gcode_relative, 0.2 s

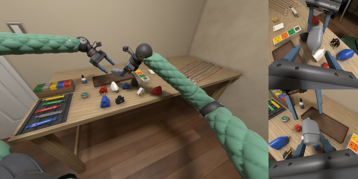R 680 238 167, 26 67 -69, 96 -10 26, 50. L 685 342 181, 11 -71 -69, -96 10 -26, 84. Camera 146 27 431, 78 20 -59, 25 -97 0

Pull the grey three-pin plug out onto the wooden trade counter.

T1 G91 G1 X0.0 Y0.0 Z0.0 A0.0 B0.0 C0.0 S41.0
T2 G91 G1 X0.2 Y-2.2 Z-1.4
